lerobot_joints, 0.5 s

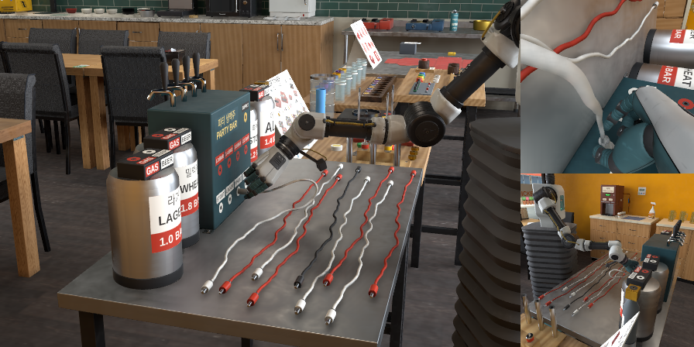R joints 33 14 62 38 -51 -103, 658 -336 47, 63 -37 -69, 36 92 -16, 12, tips 15 28 124, 15 65 125, 7 44 72, -10 39 64, -21 39 59. Torso joints 360. Base. Camera 780 1359 630, -8 -95 -30, -100 9 0
{"j1.pos": 33.1, "j2.pos": 14.4, "j3.pos": 62.5, "j4.pos": 38.3, "j5.pos": -51.0, "j6.pos": -103.4, "grip.pos": 13, "thumb_x.pos": 14.8, "thumb_y.pos": 27.6, "thumb_z.pos": 124.1, "index_x.pos": 15.4, "index_y.pos": 65.3, "index_z.pos": 125.0, "middle_x.pos": 6.5, "middle_y.pos": 44.0, "middle_z.pos": 72.5, "ring_x.pos": -10.1, "ring_y.pos": 39.4, "ring_z.pos": 64.5, "little_x.pos": -21.4, "little_y.pos": 38.7, "little_z.pos": 59.2, "t1.pos": 360.0, "forward.pos": 0.0, "left.pos": 0.0, "turn_left.pos": 0.0}

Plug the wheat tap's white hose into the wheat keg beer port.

{"j1.pos": 27.8, "j2.pos": 14.3, "j3.pos": 77.4, "j4.pos": 33.3, "j5.pos": -55.8, "j6.pos": -87.3, "grip.pos": 13, "thumb_x.pos": 14.8, "thumb_y.pos": 28.0, "thumb_z.pos": 124.2, "index_x.pos": 15.2, "index_y.pos": 65.3, "index_z.pos": 125.1, "middle_x.pos": 6.5, "middle_y.pos": 44.0, "middle_z.pos": 74.5, "ring_x.pos": -10.1, "ring_y.pos": 40.4, "ring_z.pos": 66.1, "little_x.pos": -21.0, "little_y.pos": 38.7, "little_z.pos": 59.3, "t1.pos": 360.0, "forward.pos": -0.1, "left.pos": 0.0, "turn_left.pos": 0.0}
